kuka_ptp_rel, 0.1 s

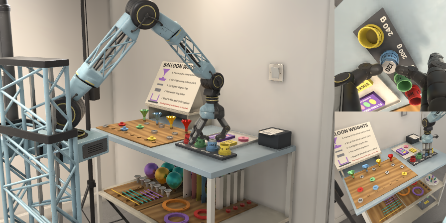R joints 52 34 22 104 -18 45 -149, 595 -376 66, 0 -1 -100, -63 78 -1, 27, tips 0 -29 159, 30 102 174, 0 22 161, -30 95 176. Torso joints 451. Camera -1036 -1296 584, 79 57 -20, 58 -81 -1

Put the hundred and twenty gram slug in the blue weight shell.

PTP_REL {A1 -0.02, A2 0.09, A3 -0.05, A4 0.10, A5 -0.08, A6 -0.21, A7 0.06}
GRIP(12.6)
